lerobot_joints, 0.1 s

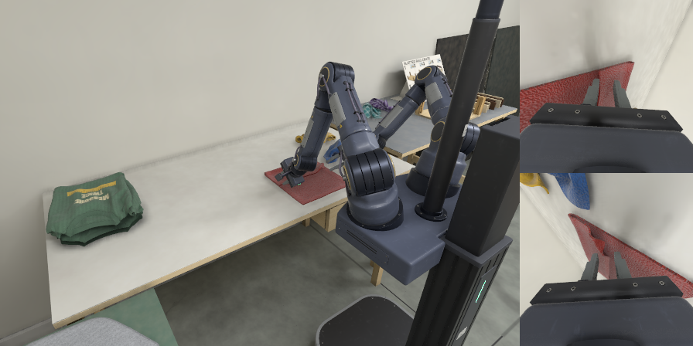R joints 34 61 25 117 -16 -26 60, 513 -114 862, 62 47 -63, -71 0 -70, 29. L joints -32 67 -37 116 -8 -38 116, 536 133 862, 70 -9 -71, 71 0 70, 26. Torso joints 591. Base. Camera -430 847 1589, 74 -45 -50, -54 -84 -3
{"right_j1.pos": 33.6, "right_j2.pos": 61.1, "right_j3.pos": 25.3, "right_j4.pos": 116.6, "right_j5.pos": -16.2, "right_j6.pos": -26.2, "right_j7.pos": 60.5, "right_grip.pos": 26, "left_j1.pos": -32.5, "left_j2.pos": 67.4, "left_j3.pos": -36.6, "left_j4.pos": 116.5, "left_j5.pos": -7.9, "left_j6.pos": -38.3, "left_j7.pos": 116.2, "left_grip.pos": 24, "t1.pos": 591.4, "forward.pos": 0.0, "left.pos": 0.0, "turn_left.pos": 0.0}

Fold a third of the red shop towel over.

{"right_j1.pos": 29.2, "right_j2.pos": 57.3, "right_j3.pos": 22.7, "right_j4.pos": 119.0, "right_j5.pos": -8.5, "right_j6.pos": -24.9, "right_j7.pos": 59.5, "right_grip.pos": 26, "left_j1.pos": -32.9, "left_j2.pos": 64.1, "left_j3.pos": -36.1, "left_j4.pos": 118.2, "left_j5.pos": -10.2, "left_j6.pos": -33.4, "left_j7.pos": 116.6, "left_grip.pos": 26, "t1.pos": 591.4, "forward.pos": 0.0, "left.pos": 0.0, "turn_left.pos": 0.0}
